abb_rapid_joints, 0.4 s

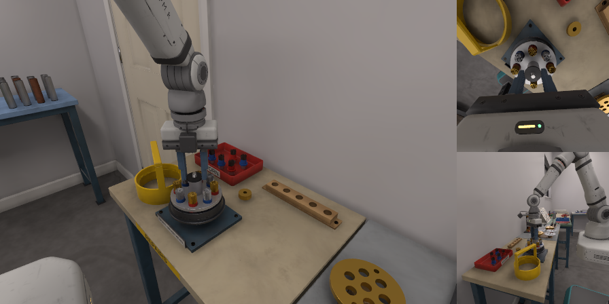R joints -35 21 120 0 39 -22, 420 256 930, 0 0 -100, 84 -54 0, 34. Torso joints 486. Base. Camera 227 -193 1243, 47 74 -47, 84 -54 -1
MoveAbsJ [-35.5,20.9,120.0,0.0,38.7,-21.9], vmax, fine, tool0;
g_MoveTo 34.3;
Set_torso [486.3];
Set_base [0.0,0.0,0.0];

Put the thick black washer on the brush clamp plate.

MoveAbsJ [-35.1,20.9,120.2,0.1,38.5,-22.3], vmax, fine, tool0;
g_MoveTo 30.6;
